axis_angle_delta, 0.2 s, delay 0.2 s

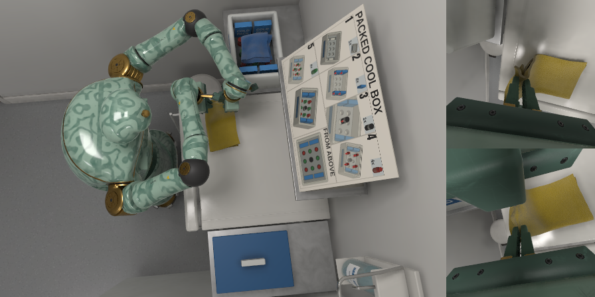R 437 122 100, 36 8 -93, 4 -100 -7, 4. L 501 122 97, -18 6 -98, 4 -100 -7, 8. Base. Camera 470 -306 1277, 1 21 -98, 100 -5 0

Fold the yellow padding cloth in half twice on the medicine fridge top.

right position: -0.1 0.7 4.0; rotation: -0.99 0.13 0.03 0.6; gripper: 0.2
left position: 0.1 0.7 4.1; rotation: -0.89 0.06 -0.45 1.1; gripper: 0.4
